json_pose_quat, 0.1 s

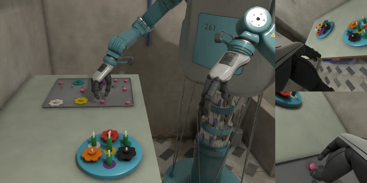R 383 -367 823, 0 1 -100, 100 -5 0, 15, tips 16 26 124, 15 68 125, 6 44 74. L 388 132 990, 0 0 -100, -100 0 0, 96, tips 15 12 123, 21 -106 124, 4 -106 125. Base. Camera 931 357 1290, -65 -61 -44, -69 72 2
{"right": {"position": [0.383, -0.367, 0.823], "rotation": [0.001, -0.725, -0.689, -0.004], "gripper": 0.015, "thumb": [0.016, 0.026, 0.124], "index": [0.015, 0.068, 0.125], "middle": [0.006, 0.044, 0.074]}, "left": {"position": [0.388, 0.132, 0.990], "rotation": [0.000, 0.707, -0.707, 0.000], "gripper": 0.096, "thumb": [0.015, 0.012, 0.123], "index": [0.021, -0.106, 0.124], "middle": [0.004, -0.106, 0.125]}, "base": [0.000, 0.000, 0.000]}

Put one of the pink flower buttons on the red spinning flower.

{"right": {"position": [0.382, -0.368, 0.821], "rotation": [0.001, -0.725, -0.689, -0.003], "thumb": [0.016, 0.025, 0.124], "middle": [0.006, 0.044, 0.075]}}
